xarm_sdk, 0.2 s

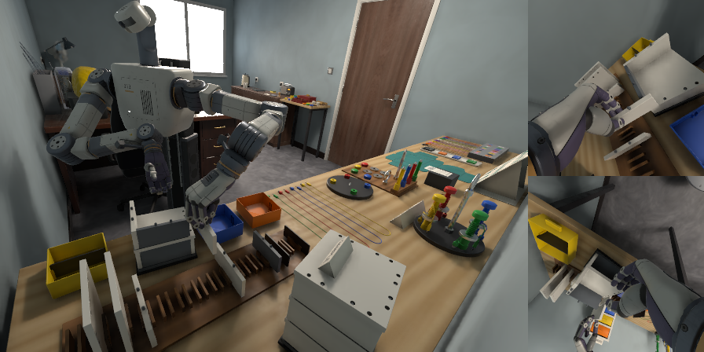R 391 244 921, 72 69 1, 1 0 -100, 27, tips 15 25 125, 21 68 126, 4 68 126, -12 68 122, -28 71 109. L 532 497 947, 0 1 -100, -74 67 0, 6, tips 15 -36 125, 22 -57 126, 5 -57 126, -10 -40 66, -21 -39 59. Base. Camera 956 738 1314, -87 -21 -44, -27 96 8
right.set_servo_cartesian([390.9, 244.4, 920.6, -89.5, -0.3, -46.3])
right.set_gripper_position(242)
right.move_thumb(15.0, 25.5, 124.7)
right.move_index(20.9, 67.7, 125.5)
right.move_middle(3.8, 67.8, 125.7)
right.move_ring(-12.4, 68.2, 121.8)
right.move_little(-27.7, 70.8, 108.9)
left.set_servo_cartesian([532.1, 497.0, 947.5, 179.8, 0.3, -131.9])
left.set_gripper_position(53)
left.move_thumb(15.1, -35.9, 124.7)
left.move_index(21.8, -56.8, 125.6)
left.move_middle(4.8, -56.8, 125.8)
left.move_ring(-9.8, -39.9, 66.1)
left.move_little(-21.0, -39.0, 59.4)
base.move(0.0, 0.0, 0.0)

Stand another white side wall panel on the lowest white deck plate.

right.set_servo_cartesian([391.1, 244.3, 920.5, -89.6, -0.3, -46.3])
right.move_thumb(14.4, 25.6, 125.0)
right.move_index(21.4, 67.6, 125.6)
right.move_ring(-12.5, 68.2, 121.8)
right.move_little(-27.6, 70.7, 108.9)
left.set_servo_cartesian([498.3, 457.0, 961.0, 180.0, 0.1, -134.5])
left.set_gripper_position(0)
left.move_thumb(15.0, -44.4, 122.1)
left.move_index(20.5, -52.9, 125.0)
left.move_middle(4.9, -51.9, 123.8)
left.move_ring(-9.8, -39.7, 66.0)
left.move_little(-20.7, -39.1, 59.5)
base.move(-0.1, 0.0, 0.0)
